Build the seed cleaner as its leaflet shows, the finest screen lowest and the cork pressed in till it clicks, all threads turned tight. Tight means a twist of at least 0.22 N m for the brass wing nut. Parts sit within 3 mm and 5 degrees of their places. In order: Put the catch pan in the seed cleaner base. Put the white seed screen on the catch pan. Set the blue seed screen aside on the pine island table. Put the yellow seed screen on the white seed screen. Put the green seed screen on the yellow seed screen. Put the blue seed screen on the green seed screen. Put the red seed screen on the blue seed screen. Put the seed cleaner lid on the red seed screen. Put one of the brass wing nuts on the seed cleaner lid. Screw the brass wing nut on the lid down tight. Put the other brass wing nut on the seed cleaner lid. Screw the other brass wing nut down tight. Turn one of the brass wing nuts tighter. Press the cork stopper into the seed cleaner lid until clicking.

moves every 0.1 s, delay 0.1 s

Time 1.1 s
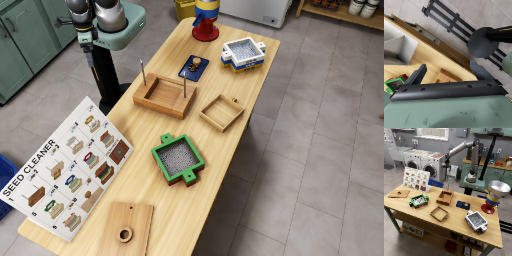C555 R401699477495600491475507596110e402599562

hold
B500496500
B500486500
B500473500
B500461500
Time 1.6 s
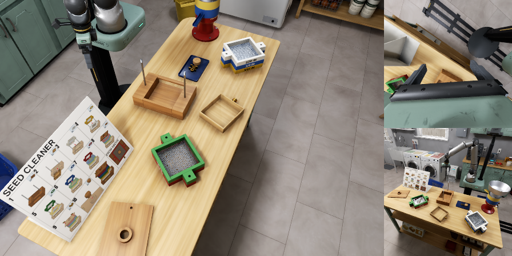C555 R399699472495599491475507596110e400599557

B500451500
B500444501
B500440501
B500439500
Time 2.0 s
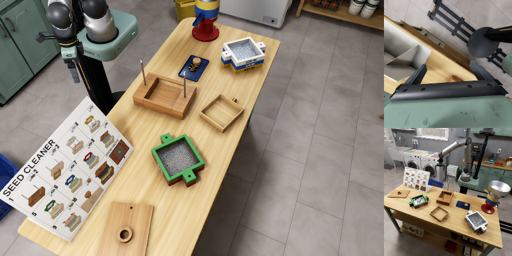C555 R389699449495600491475507596110e390599535

B500441500
B500447500
B500455500
B500465500
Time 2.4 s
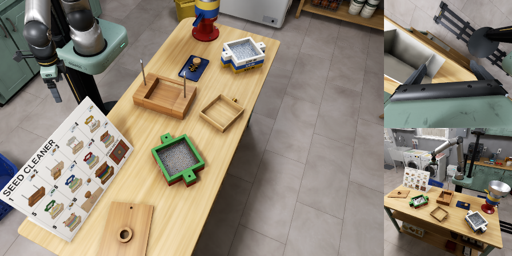C555 R380699429495600491475507596110e383599517

B500477501
B500490501
hold
hold
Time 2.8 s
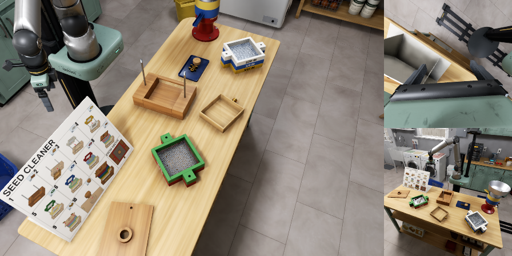C555 R377699422495600491474507596110e378599507

hold
hold
R508498503500501499500
R518495506501503499500
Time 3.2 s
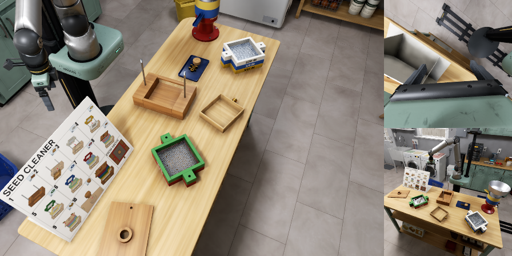C555 R379699422496600491475507597110e378599508

R532490510501505498500
R543487513501506497460
R549485515501507496460
R551485515501508496460
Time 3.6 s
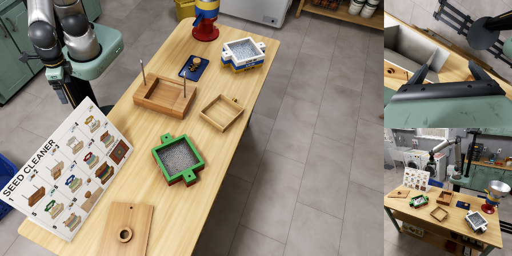C555 R393695427498600493483507598086e378598511

R551485516501507496460
R551485516501507496500
R551485515501508496500
R551486515501507496500
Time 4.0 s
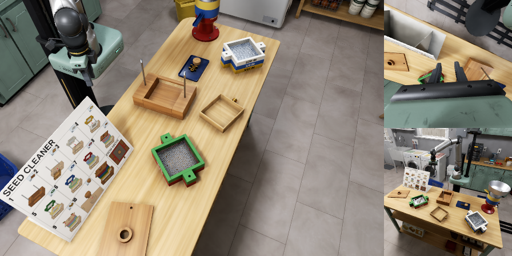C555 R416688434503600494495506600032e379598515

R551486515501507496500
R552486515501508495500
R552489516501508495500
R552493516500507496500
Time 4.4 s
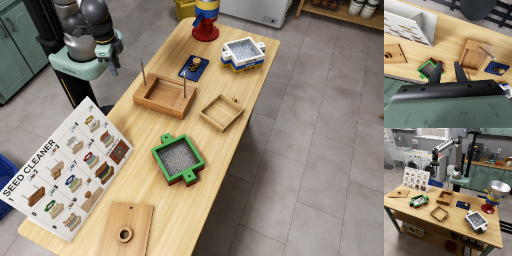C555 R442681442510599495509505600032e384598514

R553499515500508496500
R553504515500508495500
R552511515500508495500
R550517515500508495500
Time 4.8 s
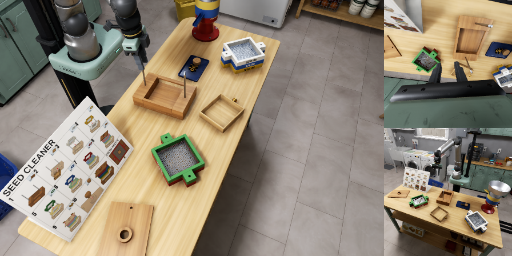C555 R463682448514599493520504598032e389599512

R548523514499508495500
R545527513499508495500
R543530512499508496500
R542533511499507496500
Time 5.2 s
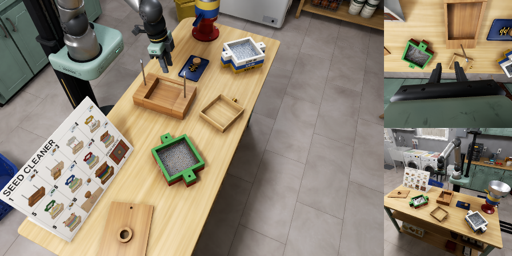C555 R484692454520598490532503595032e400603507

R541535512498507495500
R540535511498508495500
R541534511499508496500
R541534511499507496500
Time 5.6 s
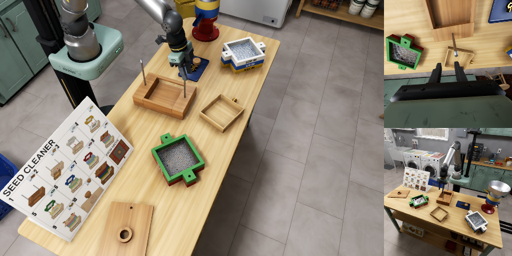C555 R505710460525596486545502589032e418611504

R540534511498507496500
R540534511497507496500
R541534511498507496500
R541534510498507496500
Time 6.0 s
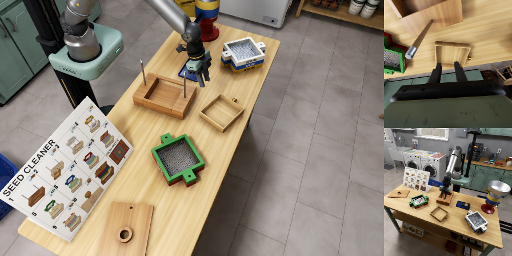C555 R523725466528594481555501584032e435622506

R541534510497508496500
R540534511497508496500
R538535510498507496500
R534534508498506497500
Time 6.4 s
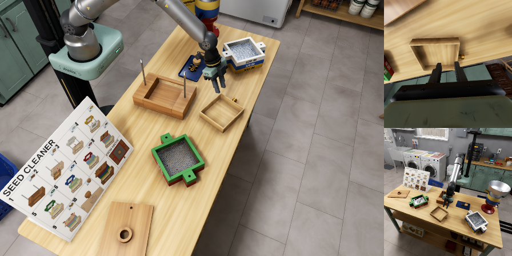C555 R539739470530592475563500577032e448634511

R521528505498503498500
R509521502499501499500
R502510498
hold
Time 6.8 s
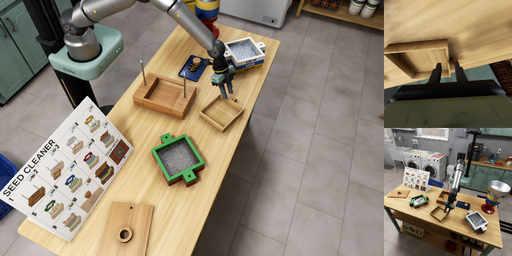C555 R547750472531591472567500574032e457647515

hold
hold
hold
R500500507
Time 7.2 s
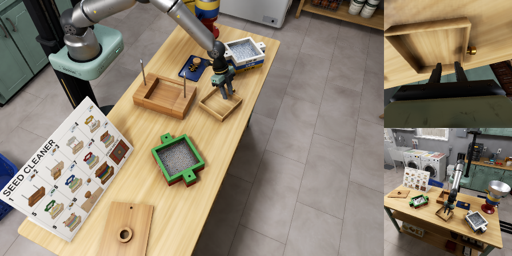C555 R547750472531591472567500574032e457647515

R499500515500500499500
R499500525
R499502528
R500511522499499500500
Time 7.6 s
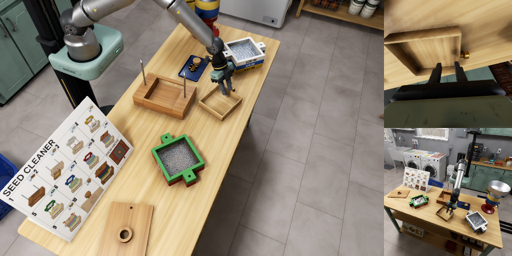C555 R546750480532591472567499575032e457646519

R500518511
R499519503
R500515501
R500509500
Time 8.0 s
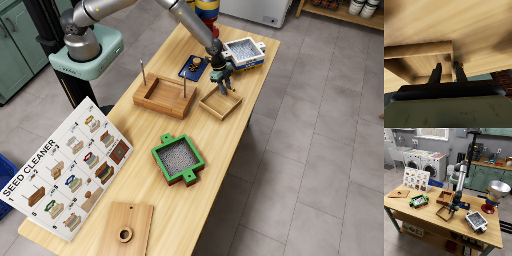C555 R546757485532590472566500575031e459649524

hold
R501502499500500500468
R500499500
hold
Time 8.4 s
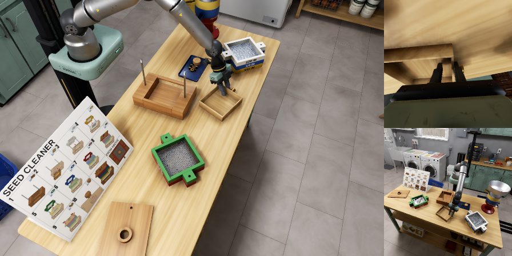C555 R546759485532590472566500575011e460650524

hold
R500495500
R499487500
R496475503500499500500
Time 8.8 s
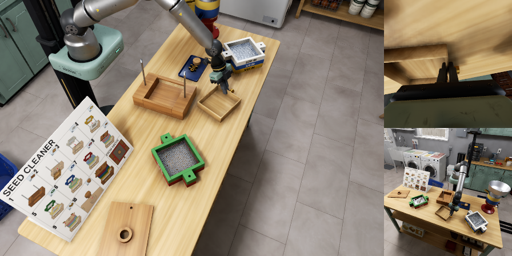C555 R546757485532590472566500575005e459649524

R491463509501497500500
R486456515501496500500
R481455518501494499500
R477460523502493499500
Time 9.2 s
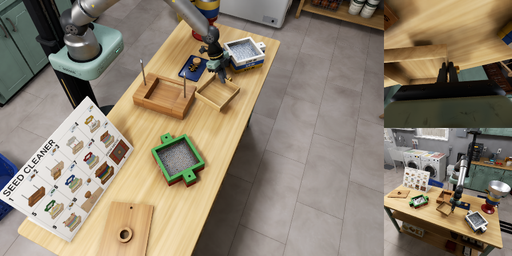C555 R540738491535590475561498579005e448633525

R472465528502493499500
R467475532502493499500
R464485536502493500500
R462493536502493500500
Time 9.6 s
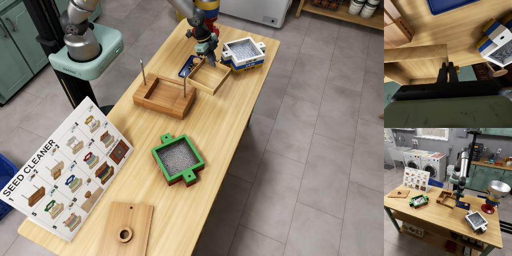C555 R528727503539590482553494585005e437620527

R462498537502493499500
R461500538502494499500
R461501538502494500500
R462506536502493500500
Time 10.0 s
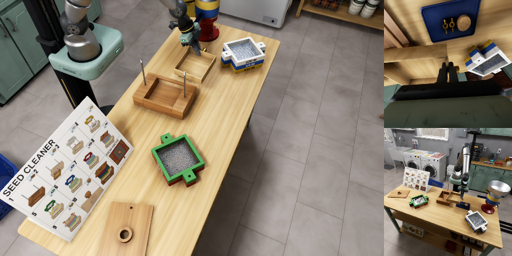C555 R511726519542590489544491589004e423611531

R463514535502493500500
R466522533502493500500
R469529531502493500500
R476533523502495500500
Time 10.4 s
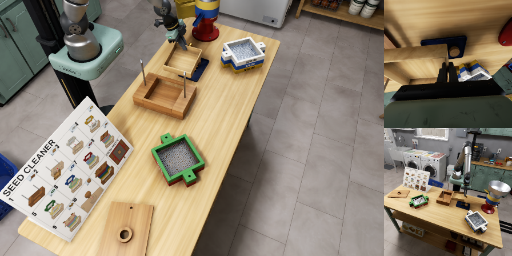C555 R495733535544590496534487593004e416607536

R485531515501497500500
R492527506501498500500
R496523500500499500500
R497516495
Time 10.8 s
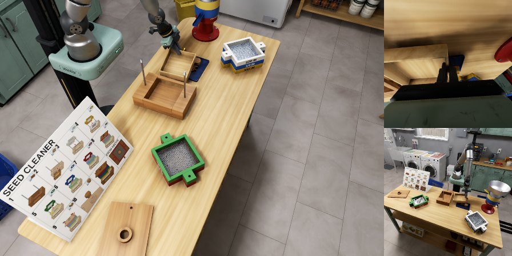C555 R489747540544590500530485594004e423612541

R497507493
R497502492
hold
hold
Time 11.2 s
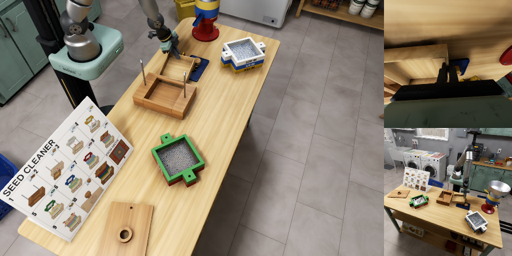C555 R488750537544590500529486594004e426614541

hold
hold
R502499498
R504499497499500499500
R504499496
